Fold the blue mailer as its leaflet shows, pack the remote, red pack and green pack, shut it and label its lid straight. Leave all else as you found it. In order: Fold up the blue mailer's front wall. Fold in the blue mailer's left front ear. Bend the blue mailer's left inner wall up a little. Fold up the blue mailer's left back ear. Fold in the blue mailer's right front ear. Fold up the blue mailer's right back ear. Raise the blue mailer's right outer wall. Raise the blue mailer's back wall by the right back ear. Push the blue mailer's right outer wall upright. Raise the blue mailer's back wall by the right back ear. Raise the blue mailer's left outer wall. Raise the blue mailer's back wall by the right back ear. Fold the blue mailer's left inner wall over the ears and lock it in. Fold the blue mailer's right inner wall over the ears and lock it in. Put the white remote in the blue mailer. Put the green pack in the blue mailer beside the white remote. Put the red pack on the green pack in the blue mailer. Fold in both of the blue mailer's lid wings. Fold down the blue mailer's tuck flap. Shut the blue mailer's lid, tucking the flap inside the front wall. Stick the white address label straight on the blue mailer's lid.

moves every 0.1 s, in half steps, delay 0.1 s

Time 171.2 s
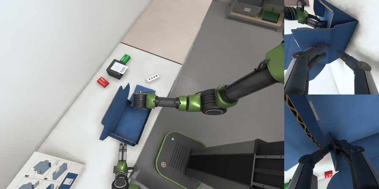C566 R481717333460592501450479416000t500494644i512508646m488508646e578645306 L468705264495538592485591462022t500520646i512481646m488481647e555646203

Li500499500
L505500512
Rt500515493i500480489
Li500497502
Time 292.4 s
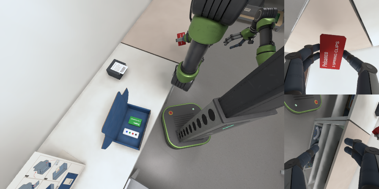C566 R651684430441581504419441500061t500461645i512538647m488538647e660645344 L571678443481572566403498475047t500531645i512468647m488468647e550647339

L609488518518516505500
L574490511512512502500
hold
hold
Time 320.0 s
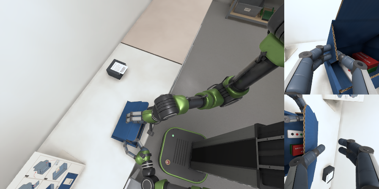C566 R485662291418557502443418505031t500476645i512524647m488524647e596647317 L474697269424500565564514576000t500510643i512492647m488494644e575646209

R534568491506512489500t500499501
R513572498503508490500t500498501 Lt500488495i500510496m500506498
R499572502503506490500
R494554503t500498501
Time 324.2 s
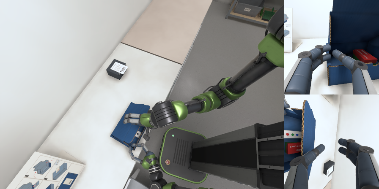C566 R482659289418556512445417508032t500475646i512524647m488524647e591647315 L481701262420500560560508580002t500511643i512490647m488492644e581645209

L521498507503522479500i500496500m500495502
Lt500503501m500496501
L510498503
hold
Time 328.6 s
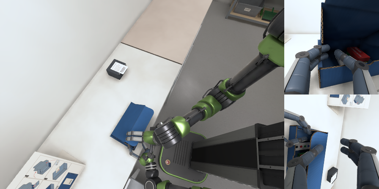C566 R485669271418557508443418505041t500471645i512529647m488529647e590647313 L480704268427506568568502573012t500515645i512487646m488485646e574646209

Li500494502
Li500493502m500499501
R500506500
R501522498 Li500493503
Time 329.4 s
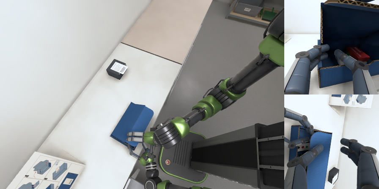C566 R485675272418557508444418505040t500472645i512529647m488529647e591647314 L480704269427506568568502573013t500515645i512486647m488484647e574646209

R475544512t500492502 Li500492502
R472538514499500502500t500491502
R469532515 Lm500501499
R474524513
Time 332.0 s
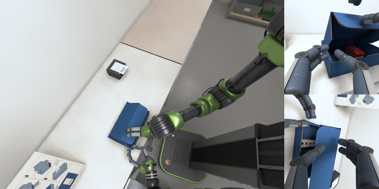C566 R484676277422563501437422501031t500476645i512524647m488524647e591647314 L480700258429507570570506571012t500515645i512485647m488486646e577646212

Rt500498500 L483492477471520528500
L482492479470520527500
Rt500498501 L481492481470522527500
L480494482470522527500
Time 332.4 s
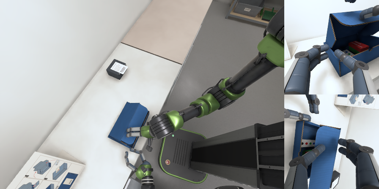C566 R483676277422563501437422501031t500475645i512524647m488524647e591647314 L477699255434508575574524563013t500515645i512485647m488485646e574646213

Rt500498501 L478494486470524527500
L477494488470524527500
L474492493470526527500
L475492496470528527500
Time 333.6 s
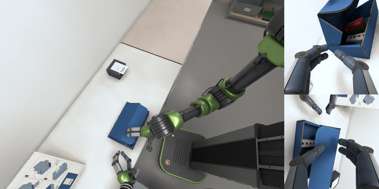C566 R483676277422563501437422501032t500475646i512524647m488524647e591647314 L465696253466525590567574505013t500515645i512485647m488485646e555646210

Rt500499500 L465490515472534526500
L465492518472534526500
L467492519472534526500
L466490520474534527500
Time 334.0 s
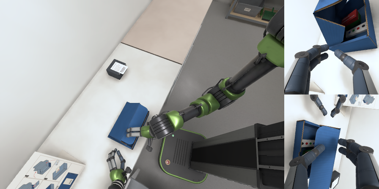C566 R483676277422563501437422501032t500475645i512524647m488524647e591647314 L459695255478535591555582482013t500515645i512485647m488485646e547645210

L465490522474536527500
L465490527475536525500
L464490528475536525500
Rt500500501 L465492531475536525500
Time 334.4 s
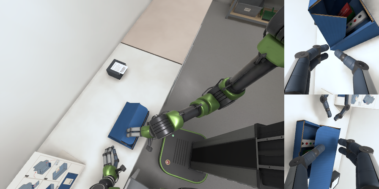C566 R483676277422563501437422501032t500475645i512524647m488524647e591647314 L454695259490545589538584461013t500515645i512485647m488485646e539644212

L465494536475536525500
L466494538477536526500
Rt500499500 L466496545478538524500
L467498548476538523500
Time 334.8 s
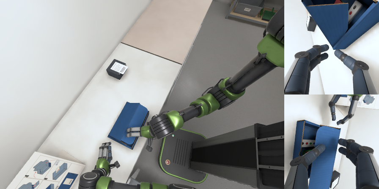C566 R483676277422563501437422501031t500475646i512524647m488524647e591647314 L448694264500556583517582445013t500515645i512485647m488485646e531641215

L469504556475538521500
L471508562476538519500
L474512570476540519500
L475518575475540516500
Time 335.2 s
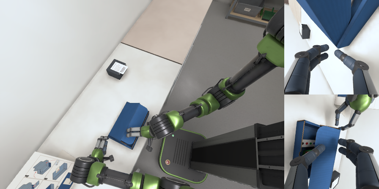C566 R483676277422563501437422501031t500476646i512524647m488524647e591647314 L443695272509566574495575434013t500515645i512485647m488485646e523637221

Rt500498500 L479524580474540513500
L485526583474540513500
L490526577477536513500
L493522567481530510500
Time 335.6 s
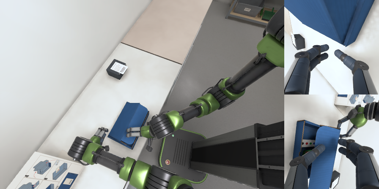C566 R483676277422563501437422501032t500475645i512524647m488524647e591647314 L439699283519577562474564428013t500515645i512485647m488485646e513630230

L499514545487520507500
L500506525
hold
L502500501
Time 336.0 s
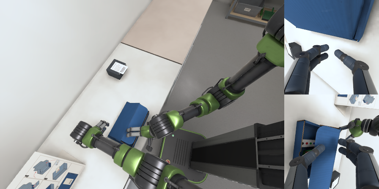C566 R483676277422563501437422501032t500475645i512524647m488524647e591647315 L438702292523582552462557427013t500515645i512485647m488485646e508624238

hold
hold
L508518498
R500500500 L515538497
R491508504501502498500 L522554494
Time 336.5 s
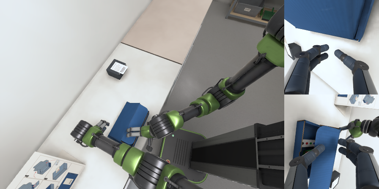C566 R484676277422563501437422501032t500475645i512524647m488524647e591647315 L439703292523582552461556427013t500515645i512485647m488485646e507624239

R482516508 L522558494
R482526508499502497500 L517544493
R487534507499502497500
R491542504 L508510498
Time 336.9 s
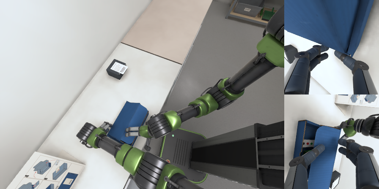C566 R482678278423564502436423502032t500474645i512524647m488524647e589647314 L441711291523582552461557427013t500515645i512485647m488485646e507624239

R493546505501502503500
R495548504501500510500
R498546504501500514500t500500501
R500536504
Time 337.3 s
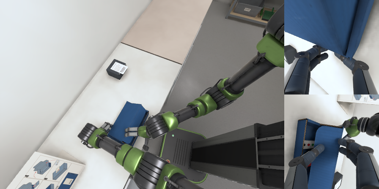C566 R480685278423563502437422502034t500473646i512523646m488525647e590647314 L441712291523582552461557427013t500515645i512485647m488485646e507624239

R497526505t500502500i500501501
Ri500502502m500499500
Rt500503500i500503503
Rt500503499i500504503
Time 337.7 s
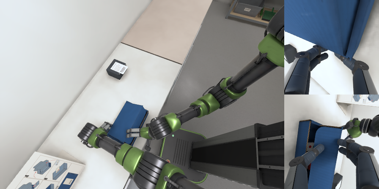C566 R481688278419559502441419501033t500473646i512522644m488524647e593647315 L441712292522582552462556427013t500515645i512485647m488485646e506623239

Ri500504504
R492506507502502501500t500503499
R492510507507502508500i500505504
R490514506511502517500t500503500
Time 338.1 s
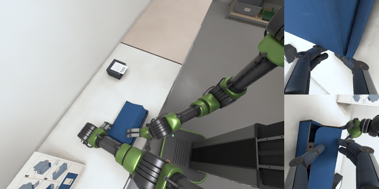C566 R481688278419559501441419501032t500474645i512522645m488524647e593647316 L441712292522582552462556427013t500515645i512485647m488485646e506623239

R492520507515502526500i500506504
R493524505517504532500i500506504
R495528504519502533500
R498532504518502530500i500505504m500497499
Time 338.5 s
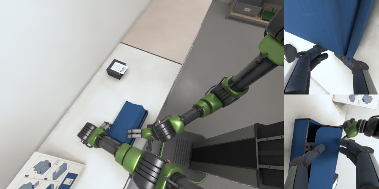C566 R481690278411545505454411496031t500477645i512524646m488526647e597647318 L440712292522582552462556427013t500515645i512486647m488485646e506623240

R499534502516502525500
R499534502512502520500t500499500m500495499
R499534502508502514500t500497500i500502502m500493498
R499534502505502507500i500501502m500492498
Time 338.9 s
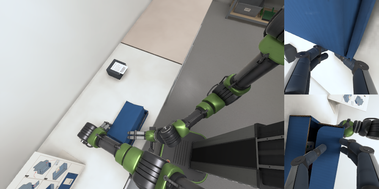C566 R482693277406532508467406489032t500479645i512527648m488529647e599647319 L440712292522583552462556427012t500515645i512486647m488485646e506623240

R501534503t500496501i500500502m500491498
R501532503503504499500t500495501m500490498
R498528504501504498500i500499501
R495522504t500495501m500489497
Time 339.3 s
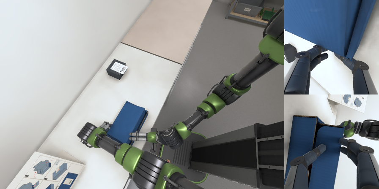C566 R483697276404527508472405486033t500477645i512526648m488528647e599647320 L440712292521582552462556427013t500515645i512486647m488485646e506623240

R494516506i500500501
Rm500491498 Li500499499
Rt500499501
hold
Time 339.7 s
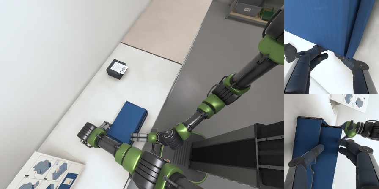C566 R484699276404527509472405486033t500473645i512522646m488523646e599647320 L440712292522582552462556427013t500515645i512485647m488485646e506623240

Rt500501501i500504503
Ri500505503
R491504509499504497500t500501500m500494499
R494500506496506486500t500502500i500506503 L513502493
R495498504492508473500
R496494503489510462500i500506503m500494499 L510502494
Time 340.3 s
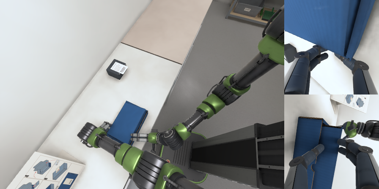C566 R484699276405529509470406486032t500473646i512522646m488523647e599647320 L440712292522583552462556427013t500515645i512485646m488485646e506623240

R496494503487510457500t500503500i500507503 L507502495
R495494502485510456500t500501499i500508503m500495498 L507502495i500500501
R494496503485510456500i500509503m500496498
R492498502485510456500i500510503m500497499 L507502495i500501500
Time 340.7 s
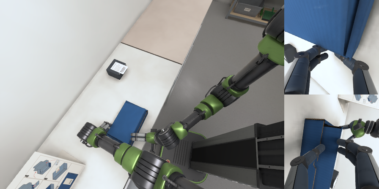C566 R485699276413548510451413494028t500475646i512520646m488521646e596647317 L440712292522582552462556427013t500515645i512485647m488485646e505622240

R489504503485510456500i500512504m500499500
R488512505487510457500i500513504
R490520506488510459500i500515504m500501500
R491526504490508463500i500518505m500503501 Li500502499
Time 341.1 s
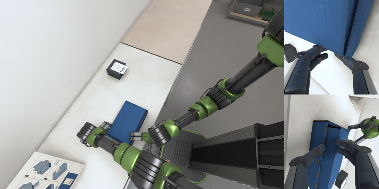C566 R485699276427567509433426502026t500475645i512517645m488520646e589647313 L440712292522582552462556427013t500515645i512484647m488485646e505621240

R491530504490508467500i500520505m500504501
R492530502492506473500i500523505
R494528503494506478500i500526505
R494526503496506486500i500528506
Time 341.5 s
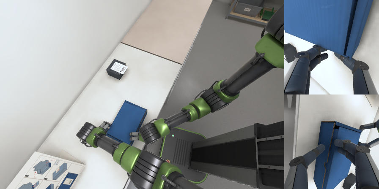C566 R485704276441580507420440508026t500475645i512514644m488523646e582646310 L439712292522582552462556427013t500515645i512485647m488485646e505621240

R493524505i500530506 Li500502499
R494520503 L512502495
R500518500i500495498
R503512499i500485497
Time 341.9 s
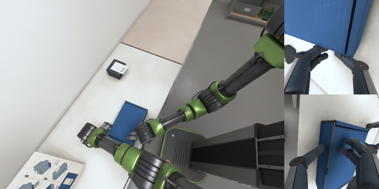C566 R484708276446584507417445511040t500475645i512541650m488523646e578645309 L441713292523582552461556427012t500515645i512486646m488485646e506622240

Ri500485497
Ri500491498 Li500499500
hold
Li500498501
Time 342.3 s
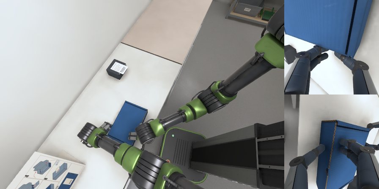C566 R484709276445583508418444511033t500475645i512526647m488525646e578645309 L441713292523582552461556427012t500515645i512487646m488485646e505622240

Rm500498501
R503504499i500497500 L500494500t500505500i500493501m500496500
R504492500 L491478504t500512500i500485500m500488500
R508474498i500496499 L482460508i500483500
R517444493 L482444508i500488500
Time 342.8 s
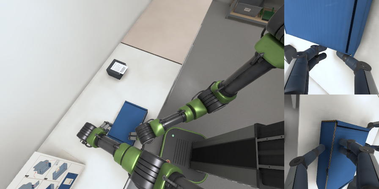C566 R484708276446584508417445511032t500475645i512524647m488524647e579645309 L439710292523582552461556427032t500525645i512475647m488477646e505621240

R525420488i500499500 L487436507t500503500i500498500
R524432490i500501501 L495434504i500502500
R517458493m500501500 L498436504i500503500
Ri500501500 L499454502i500502500
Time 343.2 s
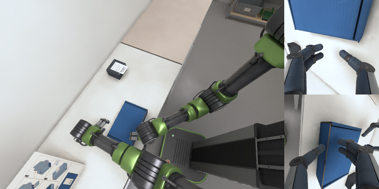C566 R487699275446584507417445511031t500475645i512523647m488523647e581645310 L437702293523583552461556427038t500527645i512472647m488473646e506622239

hold
hold
hold
hold
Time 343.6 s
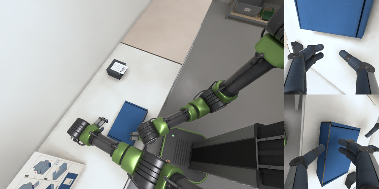C566 R487698275446584507417445511032t500475645i512524647m488524647e581645310 L437698293523583552461556427037t500527645i512473647m488473646e507623239

hold
hold
hold
R503498499 L503498499
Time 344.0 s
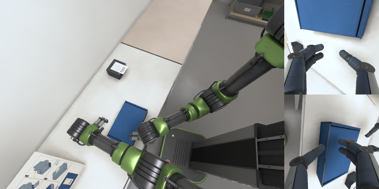C566 R487698275446584507417445511032t500475645i512524647m488524647e581645310 L437697293523582552461556427037t500527645i512473647m488473646e507623239

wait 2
R501494528500502504500t500503500i500497500m500497500 L522492494502502496500
R500488559501506512500t500504499i500497499m500496499 L543486487506502494500
R497484598501510519500t500502500i500498500m500498500 L570480476508504489500
R492480623502512526500t500504499i500497499m500496499 L590478469511504488500
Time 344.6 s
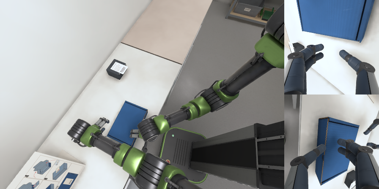C566 R487697280444582508419443512027t500478645i512522646m488521647e583646311 L440696292525581553462558428037t500527645i512473647m488473646e509625238

R487484641505514528500t500499500i500501500m500500501 L601478464512504486500
R482488647505516528500i500500501m500501500 L604480463514504487500
R476492649507518529500t500498501i500501501m500501500 L595484467514504487500
R473496647508518527500 L580488470510502490500
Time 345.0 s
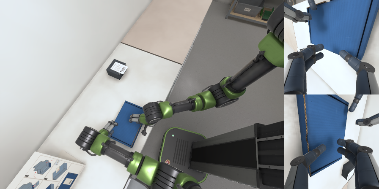C566 R484694301433573514429432517027t500478645i512521647m488521647e592647316 L455693287531576557465565433037t500527645i512473647m488473646e521635231

R470500648509520525500 L554492479507502492500
R470506648508518523500
R472512649508518518500
R474516649509518516500
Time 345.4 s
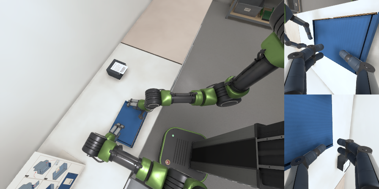C566 R479694324426563523440422521027t500477646i512522647m488521647e596647317 L464692284535572560467569436037t500527645i512473647m488473646e529639226

R476522649508516514500
R479526648507514513500
R485528649505512512500
R490530649506512510500
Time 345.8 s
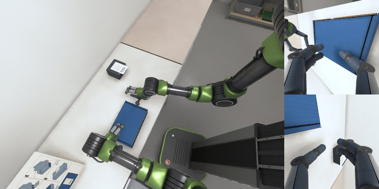C566 R475698351423556532449417523027t500477646i512522647m488521647e593647317 L464692284535572560467569436037t500527645i512473647m488473646e529639226

R494530649506510510500
R499530649504508509500
R503526650505508507500
R508524648505506507500
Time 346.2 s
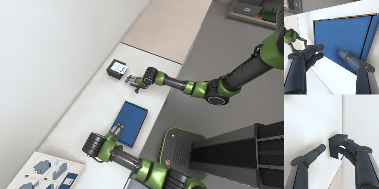C566 R474702372422552536454414523027t500477646i512522647m488521647e588646319 L464692284535572560467569436037t500527645i512473647m488473646e529639226

R510520633505506507500
R511516613505504507500
R509510575
hold
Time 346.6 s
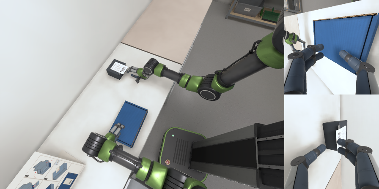C566 R475706392421548539458412522027t500477646i512522647m488521647e581645325 L464692284535572560467569436037t500527645i512473647m488473646e529639226

hold
hold
hold
hold
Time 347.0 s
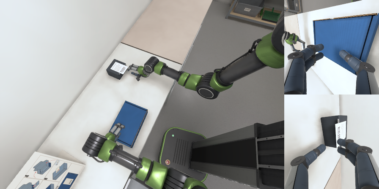C566 R475706396421547540458412521027t500477646i512522647m488521647e580645327 L464692284535572560467569436037t500527645i512473647m488473646e529639226

hold
hold
R501498498
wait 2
R468500505500502500500t500505500i500494500m500495500
R440504511
R430502516t500505500i500494500m500495500
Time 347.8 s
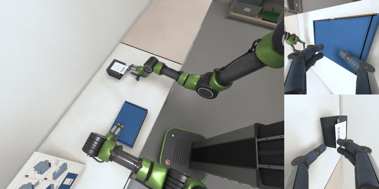C566 R473706396421547540458412522022t500480646i512519647m488519647e579645328 L464692284535572560467569436037t500527645i512473647m488473646e529639226

R442502514t500505500i500494500m500495500
R464500512t500505500i500494500m500495500
R483498507t500505500i500494500m500495500
Rt500505500i500494500m500495500
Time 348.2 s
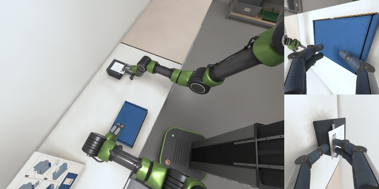C566 R464707399422547541458412522010t500486646i512512647m488513647e570642333 L464692284535572560467569436037t500527645i512473647m488473646e529639226

R500498500t500505500i500494500m500495500
Rt500505500i500494500m500495500
Rt500506500i500498499m500495500
Rt500504498i500496498m500498499
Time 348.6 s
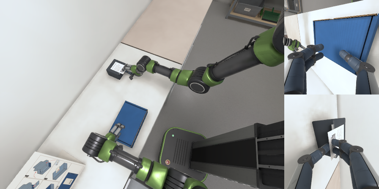C566 R464707399422547541458412522002t500490646i512508648m488508647e569642333 L464692284535572560467569436037t500527645i512473647m488473646e529639226

Rt500507496i500493496m500496497
Rt500510494i500489495m500492496
Ri500490496
Rm500493497
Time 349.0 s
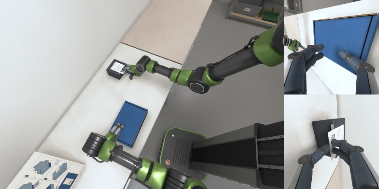C566 R463707399422547541459412522000t500491645i512507647m488507646e569642334 L464692284535572560467569436037t500527645i512473647m488473646e529639226

hold
R501498498
R501484498
R503466499
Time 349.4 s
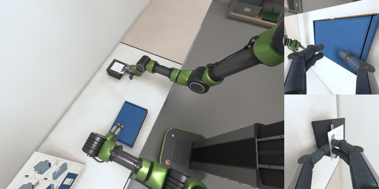C566 R463707399422547541459412522000t500492645i512507647m488507646e569642334 L464692284535572560467569436037t500527645i512473647m488473646e529639226

R504452497
R504444497
R505430496
R504418497
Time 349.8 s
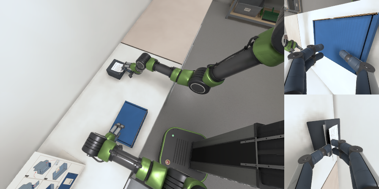C566 R463700399422547541458412522000t500493644i512505646m488506646e570642333 L464692284535572560467569436037t500527645i512473647m488473646e529639226

R501412498
R500416500
R500440500
hold
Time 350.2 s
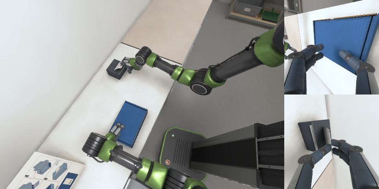C566 R463687399422547541458412522000t500493644i512505646m488506646e572643332 L464692284535572560467569436037t500527645i512473647m488473646e529639226

hold
hold
hold
hold
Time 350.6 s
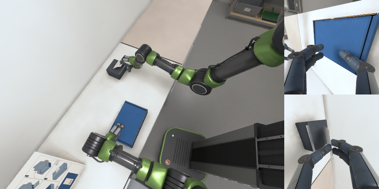C566 R463685399422547541458412522000t500493644i512505646m488506646e572643332 L464692284535572560467569436037t500527645i512473647m488473646e529639226

R500482479
R498468458t500506498m500493497
R501462428
R505468403
